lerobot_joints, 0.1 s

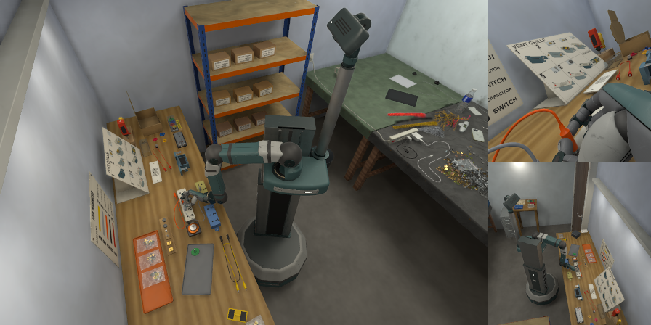R joints 91 89 97 -85 71, 91 -568 47, 56 -75 -35, -76 -63 14, 1, tips 19 35 107, 19 56 108, 7 45 63. Torso joints 794. Base. Camera 866 -132 1311, -66 -6 -75, -9 100 0
{"j1.pos": 90.6, "j2.pos": 88.9, "j3.pos": 97.3, "j4.pos": -85.1, "j5.pos": 70.8, "grip.pos": 1, "thumb_x.pos": 19.0, "thumb_y.pos": 34.9, "thumb_z.pos": 106.7, "index_x.pos": 19.0, "index_y.pos": 55.7, "index_z.pos": 108.1, "middle_x.pos": 6.7, "middle_y.pos": 45.3, "middle_z.pos": 62.5, "t1.pos": 794.2, "forward.pos": 0.0, "left.pos": 0.0, "turn_left.pos": 0.0}

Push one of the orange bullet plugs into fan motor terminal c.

{"j1.pos": 90.6, "j2.pos": 90.0, "j3.pos": 96.2, "j4.pos": -84.8, "j5.pos": 70.8, "grip.pos": 0, "thumb_x.pos": 20.7, "thumb_y.pos": 58.7, "thumb_z.pos": 90.4, "index_x.pos": 23.1, "index_y.pos": 35.2, "index_z.pos": 92.7, "middle_x.pos": 6.6, "middle_y.pos": 45.3, "middle_z.pos": 62.4, "t1.pos": 794.0, "forward.pos": -0.1, "left.pos": 0.0, "turn_left.pos": 0.0}
